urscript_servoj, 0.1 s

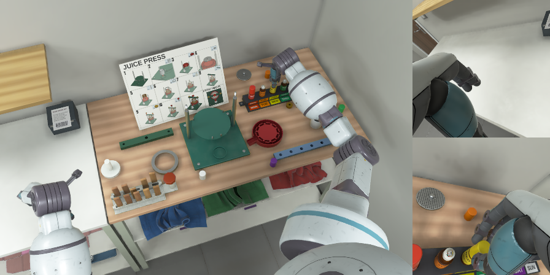R joints -8 56 41 77 31 -78 45, 359 -978 106, 0 9 -100, 20 -97 -9, 15, tips 21 40 152, 35 74 154, 7 77 154. L joints 69 13 -48 86 27 -94 45, 809 -36 291, 0 0 -100, -100 0 0, 119, tips 21 14 152, 30 -130 154, 6 -130 154. Torso joints 568. Base. Camera 157 163 1406, 23 -48 -84, -91 -42 -1
servoj([-0.1416, 0.9790, 0.7130, 1.3443, 0.5344, -1.3600, 0.7857]) # right
rq_move(223) # right
set_thumb([0.021, 0.040, 0.152]) # right
set_index([0.035, 0.074, 0.154]) # right
set_middle([0.007, 0.077, 0.154]) # right
servoj([1.2062, 0.2214, -0.8399, 1.4960, 0.4668, -1.6398, 0.7890]) # left
rq_move(0) # left
set_thumb([0.021, 0.014, 0.152]) # left
set_index([0.030, -0.130, 0.154]) # left
set_middle([0.006, -0.130, 0.154]) # left
set_torso([0.568])
set_base([0.000, 0.000, 0.0000])

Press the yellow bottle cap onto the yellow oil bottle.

servoj([-0.1385, 0.9839, 0.7144, 1.3430, 0.5417, -1.3702, 0.7823]) # right
rq_move(254) # right
set_thumb([0.023, 0.062, 0.145]) # right
set_index([0.032, 0.062, 0.150]) # right
set_middle([0.008, 0.064, 0.149]) # right
servoj([1.2041, 0.2208, -0.8408, 1.4921, 0.4669, -1.6376, 0.7883]) # left
set_thumb([0.021, 0.013, 0.152]) # left
set_base([0.000, 0.000, 0.0004])
